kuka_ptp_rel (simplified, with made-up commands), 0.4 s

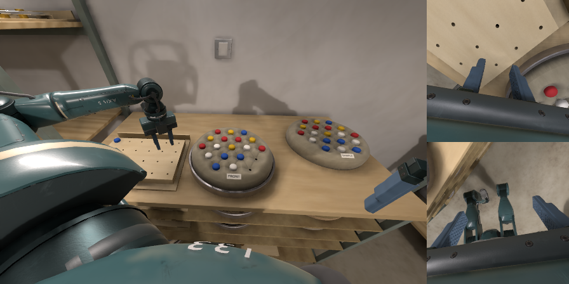R joints 118 44 -87 122 -60 98 -99, 323 -141 272, 0 0 -100, 0 -100 0, 110. L joints 72 97 -72 117 -88 89 -92, 323 451 116, 0 0 -100, 92 -39 0, 42. Torso joints 361. Base. Head 36 40. Camera 98 51 478, 62 45 -64, 59 -80 0

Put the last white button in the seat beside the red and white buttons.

R: PTP_REL {A1 0.09, A2 -0.03, A3 0.06, A4 -0.13, A5 0.12, A6 0.11, A7 -0.05}
L: PTP_REL {A1 1.48, A2 13.91, A3 -5.19, A4 -3.80, A5 2.33, A6 -3.84, A7 -17.56}
SET_torso({t1 -1.0})
